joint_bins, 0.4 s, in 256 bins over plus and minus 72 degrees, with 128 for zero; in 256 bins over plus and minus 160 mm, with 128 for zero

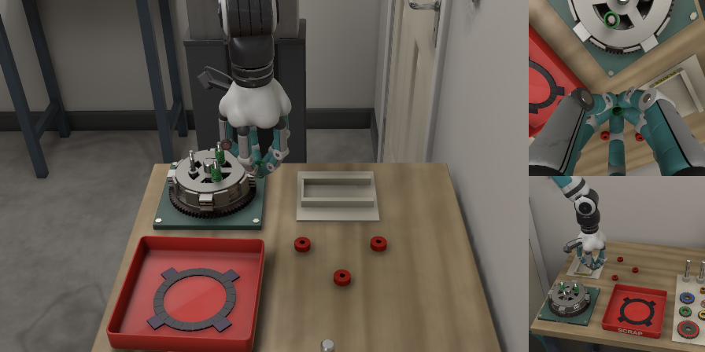R joints -9 36 110 0 34 -81, 553 83 978, 0 0 -100, -1 100 0, 12, tips 0 -13 146, 13 -4 146, 8 12 146, -8 11 146, -13 -4 146. Torso joints 816. Base. Camera 1372 173 1562, -80 -8 -59, -7 100 -5

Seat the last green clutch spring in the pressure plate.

143 117 146 128 122 113 0 128 128 128 128 128 128 128 128 128 128 128 128 128 128 128 128 128 128 128
